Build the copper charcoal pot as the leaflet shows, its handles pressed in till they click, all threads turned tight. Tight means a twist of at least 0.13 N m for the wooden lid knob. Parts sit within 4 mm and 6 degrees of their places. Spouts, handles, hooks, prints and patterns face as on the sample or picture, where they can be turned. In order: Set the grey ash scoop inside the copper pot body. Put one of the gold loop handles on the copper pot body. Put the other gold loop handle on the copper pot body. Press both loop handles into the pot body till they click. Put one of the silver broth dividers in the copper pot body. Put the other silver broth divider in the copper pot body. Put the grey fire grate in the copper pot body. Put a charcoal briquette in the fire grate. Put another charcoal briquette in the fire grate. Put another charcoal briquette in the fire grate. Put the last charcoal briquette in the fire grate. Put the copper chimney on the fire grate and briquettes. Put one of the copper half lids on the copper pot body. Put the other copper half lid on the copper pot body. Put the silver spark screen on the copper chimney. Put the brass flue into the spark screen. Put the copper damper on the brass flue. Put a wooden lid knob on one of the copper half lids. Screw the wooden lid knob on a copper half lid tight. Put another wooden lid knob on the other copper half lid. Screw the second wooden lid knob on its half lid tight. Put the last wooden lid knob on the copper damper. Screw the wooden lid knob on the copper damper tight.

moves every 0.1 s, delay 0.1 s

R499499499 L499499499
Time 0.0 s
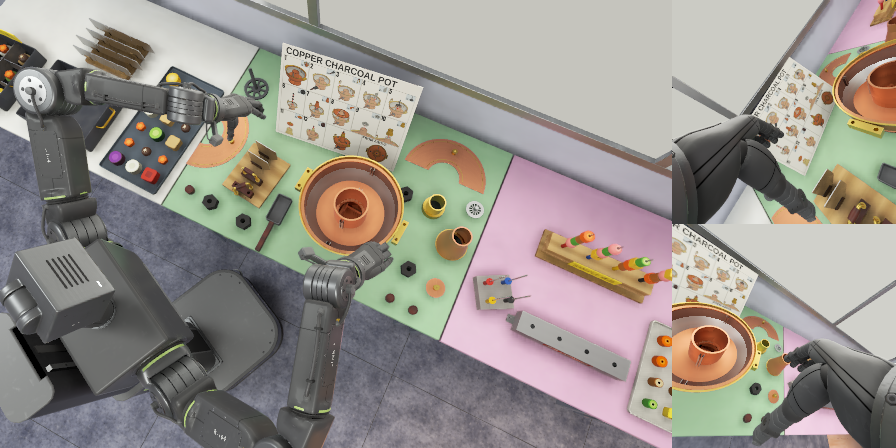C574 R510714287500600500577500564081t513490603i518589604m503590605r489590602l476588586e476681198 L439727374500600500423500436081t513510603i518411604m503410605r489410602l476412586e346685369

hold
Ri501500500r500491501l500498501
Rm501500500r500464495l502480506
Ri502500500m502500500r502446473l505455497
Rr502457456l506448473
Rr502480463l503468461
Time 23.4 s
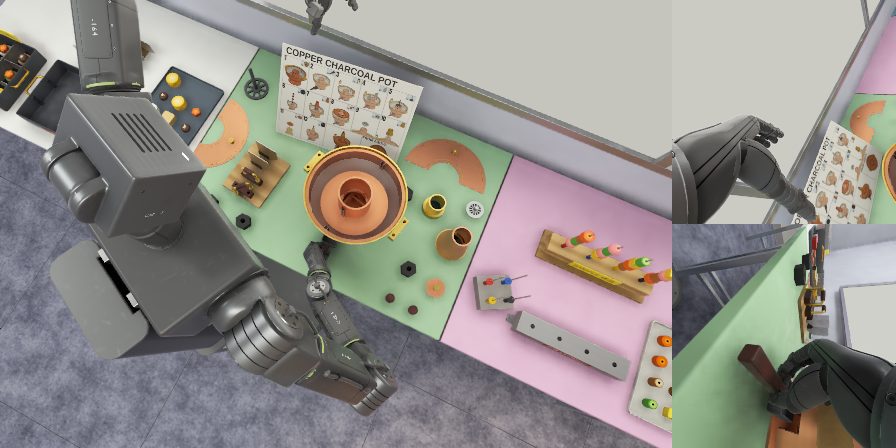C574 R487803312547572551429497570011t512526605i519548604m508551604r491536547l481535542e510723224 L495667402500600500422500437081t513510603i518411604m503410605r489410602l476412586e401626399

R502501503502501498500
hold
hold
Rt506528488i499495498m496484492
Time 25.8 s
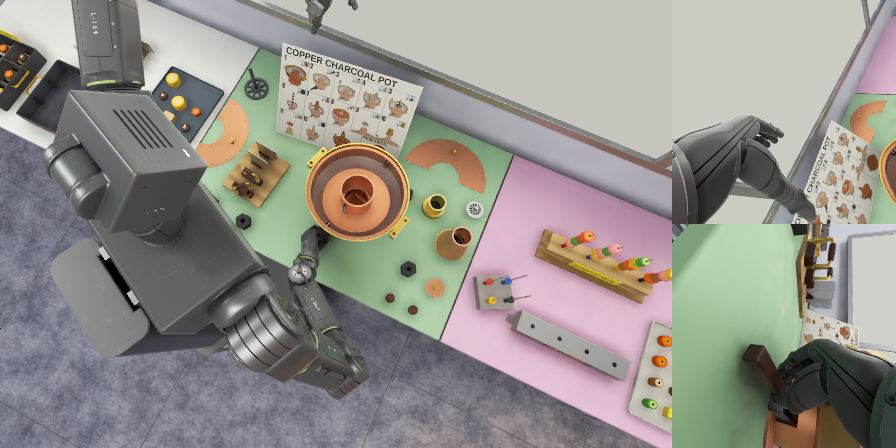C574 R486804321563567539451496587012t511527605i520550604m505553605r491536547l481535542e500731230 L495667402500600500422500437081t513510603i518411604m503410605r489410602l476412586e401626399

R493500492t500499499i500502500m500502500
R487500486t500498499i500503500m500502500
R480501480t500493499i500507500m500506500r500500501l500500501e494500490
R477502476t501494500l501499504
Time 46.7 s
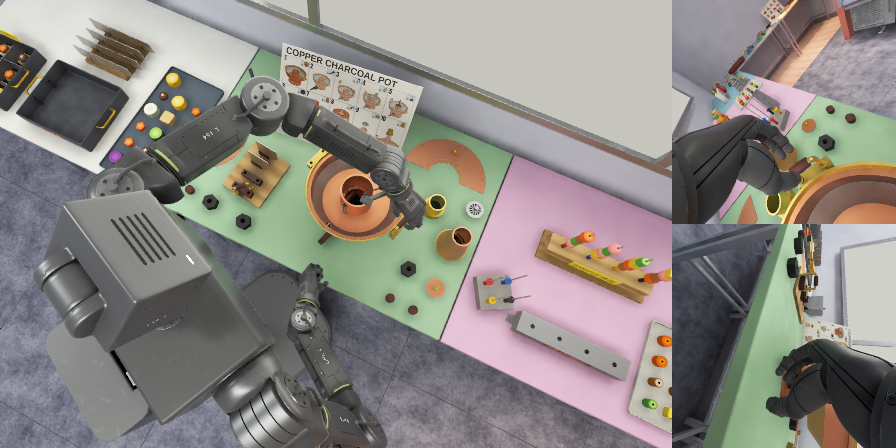C574 R485796289557574536450497587029t513519605i520560606m505560606r492534555l482533550e507728198 L538748321496600503424495564024t512479604i521442606m506443605r492466549l482466545e458678357

L436500521499507500500l500500502
L430506522499508500500l500500501
L428508522499508500500r500500502l501501503
L428509522499508500500e441500527
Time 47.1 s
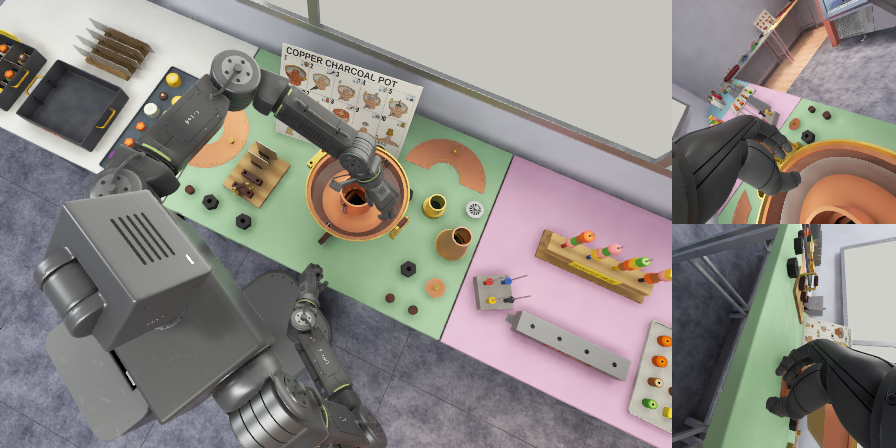C574 R485796289557574536450497586029t513519605i520560606m505560606r492534555l482533550e507728198 L519748328497600503429496570025t512479604i520441605m506442605r492466554l482467548e444674369

L429507522500508500500l500500501
L429506522500508500500l500500501
L429504522500508501500
L429504522499508501500
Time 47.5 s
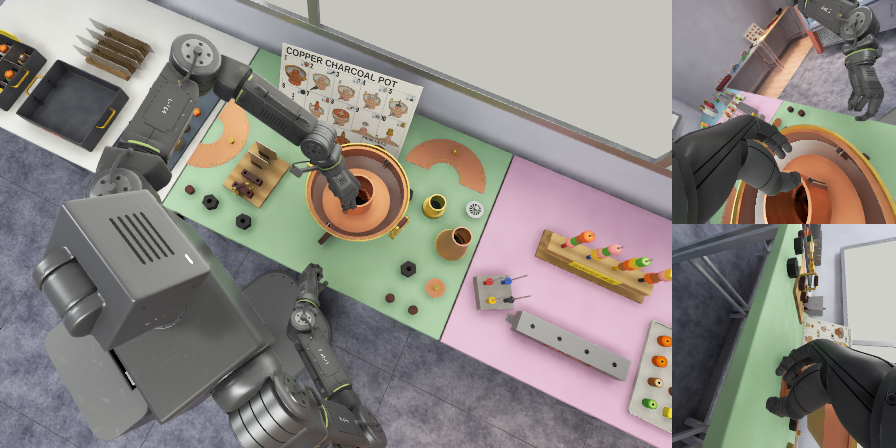C574 R485796289557574536450497587029t513519605i520560606m505560606r492534555l482533550e507728198 L493750336499600503436497577025t512479604i520441605m506442605r492466555l482467550e419673378

L429504522499508501500
L429506522499509500500e433497500
L429510521499509500500
L430514521499508500500
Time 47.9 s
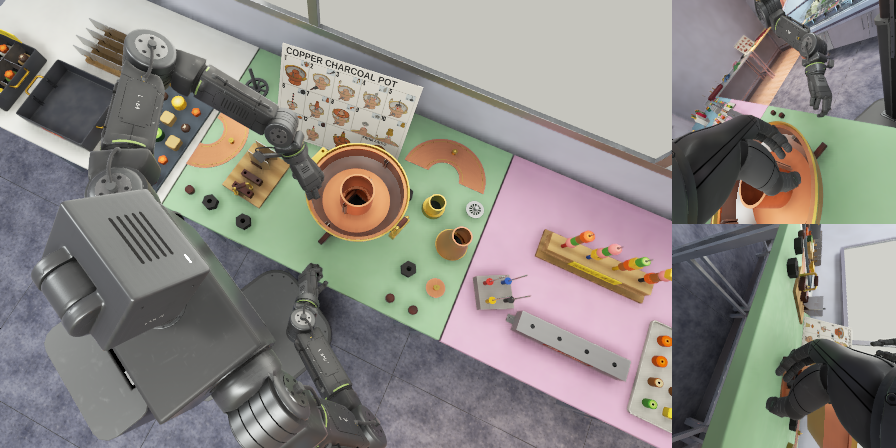C574 R485796289557574536450497587029t513519605i520560606m505560606r492534555l482533550e507728198 L471752343499600502443498582025t512479604i520441605m506442605r492466555l482467550e396673379

L432520520499508501500
L433525521500508501500
L435530520500508501500
L437533519500508500500
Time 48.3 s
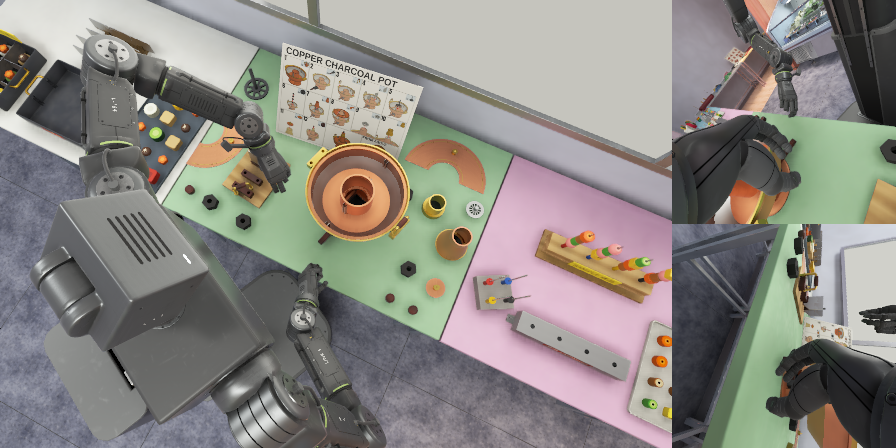C574 R485796289557574536450497587029t513519605i520560606m505560606r492534555l482533550e507728198 L451758349499600501450498586025t512479604i520441605m506442605r492466555l482467550e383673376

L439535518499508500500
L442537518499508500500
L448537516500507500500
L457536513500506500500
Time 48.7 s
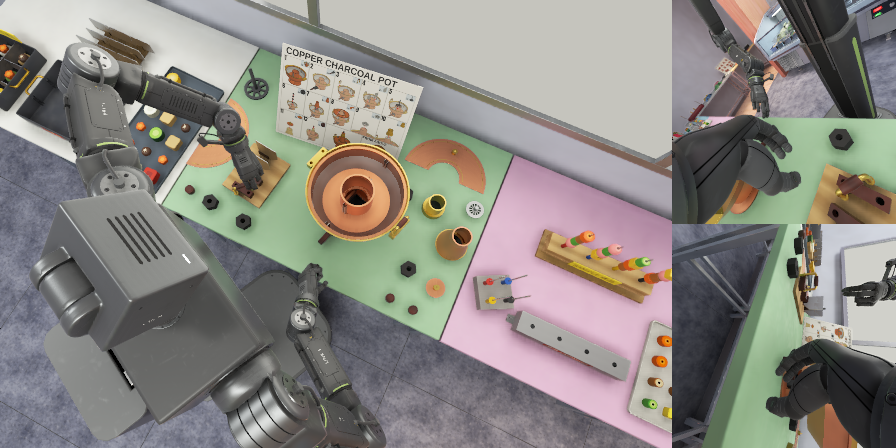C574 R485796289557574536450497587029t513519605i520560606m505560606r492534555l482533550e507728198 L431770355500600500458500591025t512479604i520441605m506442605r492466555l482467550e373674372

L471532509
L484527504
L493517501e511506504
L498508499501501500500e507502503
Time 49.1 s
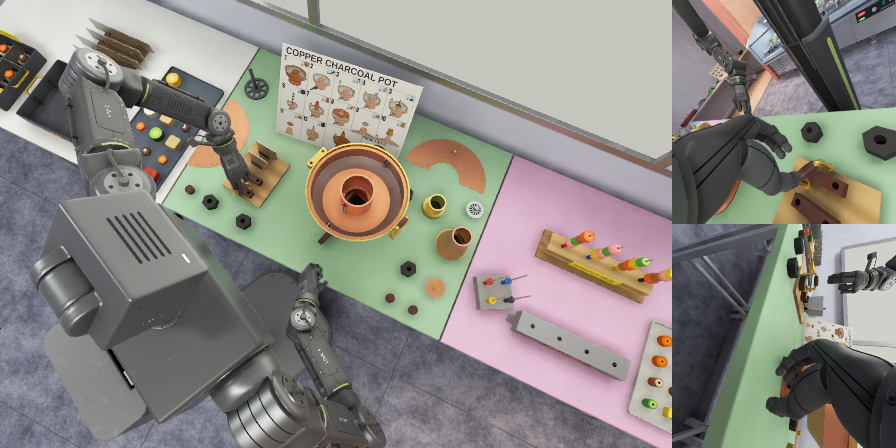C574 R485796289557574536450497587029t513519605i520560606m505560606r492534555l482533550e507728198 L422780359500600500461500592025t512479604i520441605m506442605r492466555l482467550e373677371

hold
hold
hold
hold
hold
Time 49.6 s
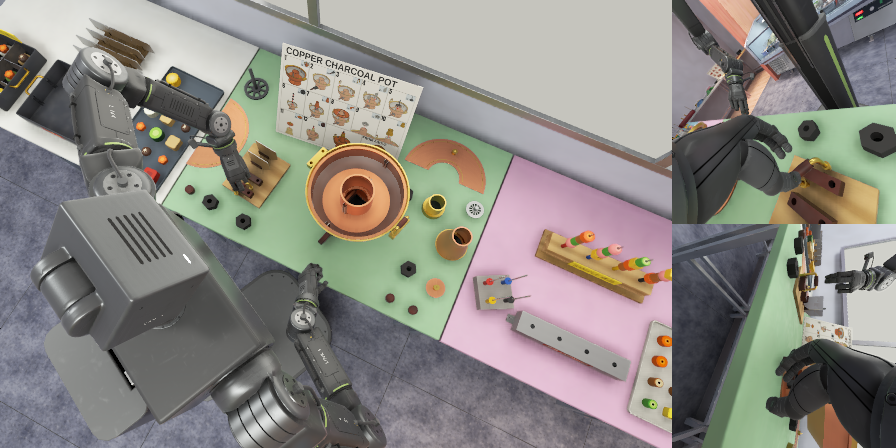C574 R485796289557574536450497587029t513519605i520560606m505560606r492534555l482533550e507728198 L422781359500600500462500593025t512479604i520441605m506442605r492466555l482467550e374677372

hold
L501499498
L501499498
hold
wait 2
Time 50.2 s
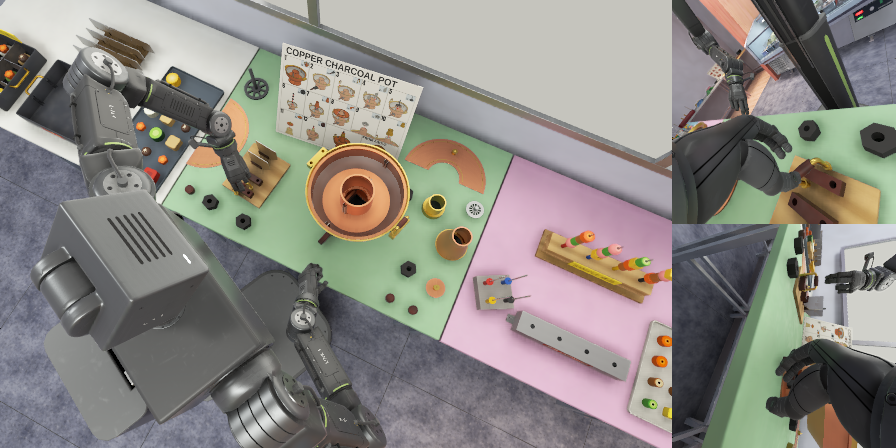C574 R485796289557574536450497587029t513519605i520560606m505560606r492534555l482533550e507728198 L422781358500600500462500593025t512479604i520441605m506442605r492466555l482467550e374677372

L500506498500500501500
L500512498
L500516498
L500517499
L500517499
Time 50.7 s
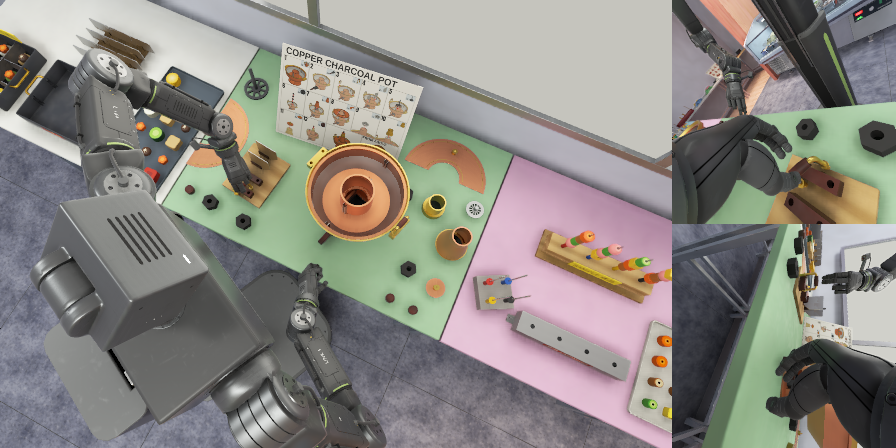C574 R485796289557574536450497587029t513519605i520560606m505560606r492534555l482533550e507728198 L422784358499600500462500593025t512479604i520441605m506442605r492466555l482467550e377679372

L500515499
L500510499
hold
L500501499
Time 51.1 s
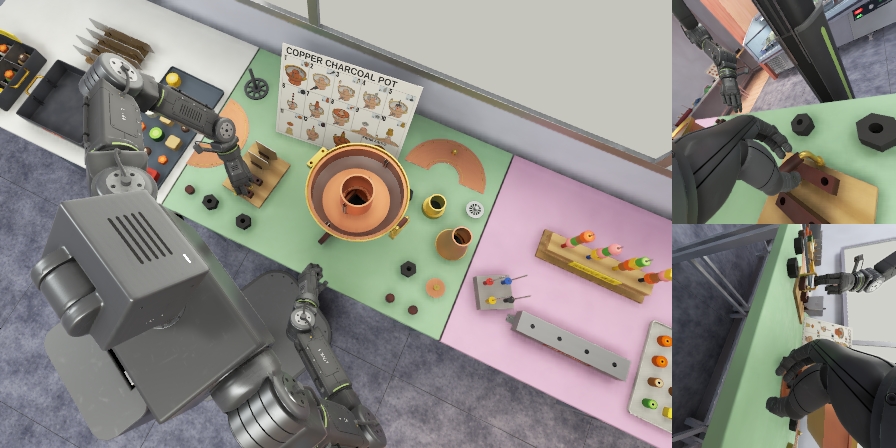C574 R485796289557574536450497587029t513519605i520560606m505560606r492534555l482533550e507728198 L422790358499600500462500593025t512479604i520441605m506442605r492466555l482467550e380683373

hold
hold
Lt500495500i500504500m500505500
hold
Lt500495500m500505500
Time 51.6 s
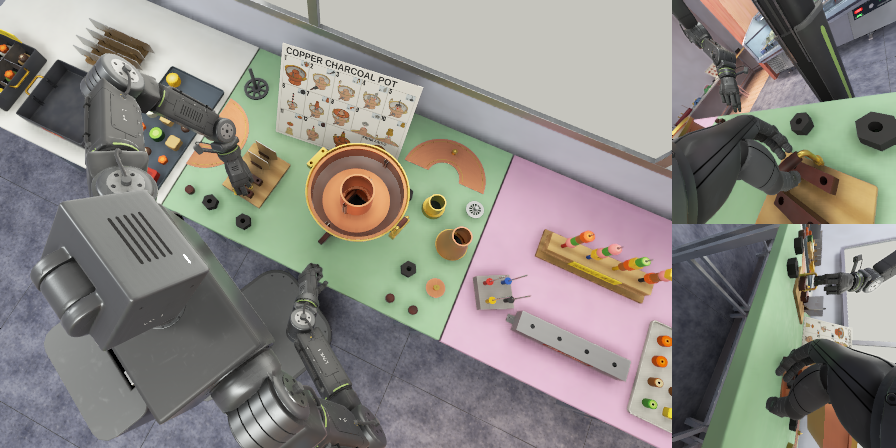C574 R485796289557574536450497587029t513519605i520560606m505560606r492534555l482533550e507728198 L422790358499600500462499593019t512476605i520444605m506445605r492466555l482467550e380683373

Lt500496500i500504500m500506500
Lt500496500i500504500m500506500
Lt500499500i500504500m499501500
Lt500500499i500504500
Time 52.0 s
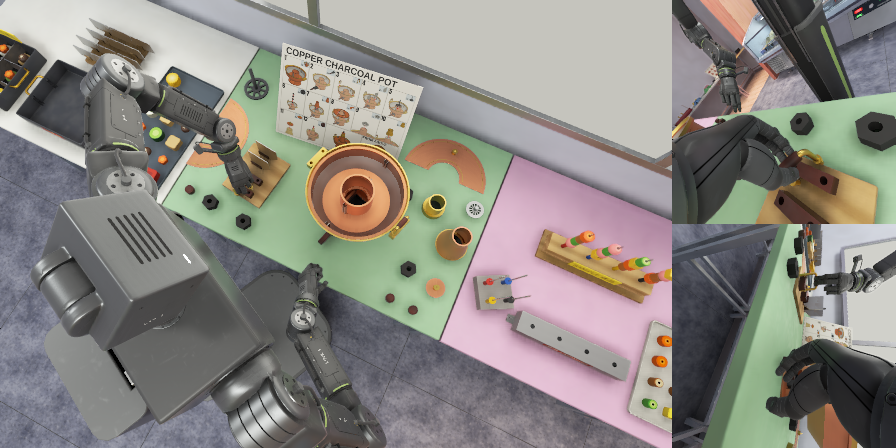C574 R485796289557574536450497587029t513519605i520560606m505560606r492534555l482533550e507728198 L422790358499600500462499593013t512474605i520448605m506449606r492466555l482467550e380683373

Lt500497499i500499500m500503499
Lt501488497i500503499m500507498r500500499l500500499
Lt502480494i499506498m500510496r500500497l500500498
Lt503476491i498511496m499512494l501500498
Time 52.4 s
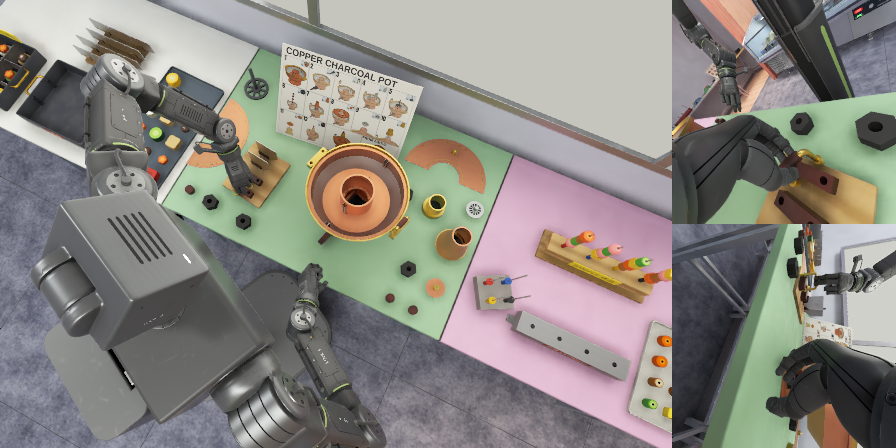C574 R485796289557574536450497587029t513519605i520560606m505560606r492534555l482533550e507728198 L422790358499600500462499593011t513472604i520448605m506450606r492466554l482467550e380683373

Lt502478491m499513494l501500498
L500494498r500500498l501500498
L500485498m499513494r500500498
L502474499500499500500r500500498l500500498
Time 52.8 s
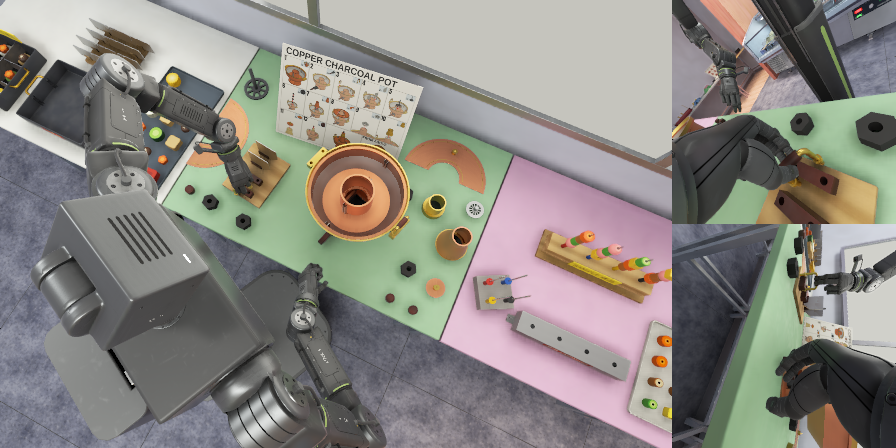C574 R485796289557574536450497587029t513519605i520560606m505560606r492534555l482533550e507728198 L422789358499600500462499593010t513472604i519449605m506450606r492466552l483467547e380683373

L505464500500498500500
L517459503500495500500r500500498l500500498
L532459507500492500500
L547461510500489500500
